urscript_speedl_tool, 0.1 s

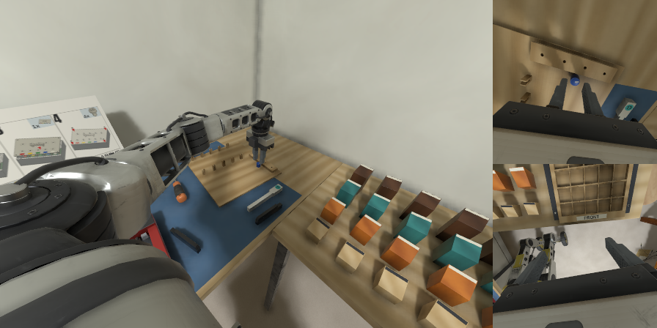R 475 208 -157, 0 100 0, 77 0 -64, 110. L 53 407 571, 0 100 0, 65 0 -76, 30. Base. Head 40 37. Camera 455, 0 60 80, 100 0 0

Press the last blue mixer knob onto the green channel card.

speedl(in_tool([0.000, 0.000, 0.000, 0.00, 0.00, 0.00]), a=5) # right
rq_move(0) # right
speedl(in_tool([-0.002, -0.001, 0.066, 0.00, 0.00, 0.00]), a=5) # left
rq_move(187) # left
set_base([0.000, 0.000, 0.00])
set_head([0.00, 0.00])
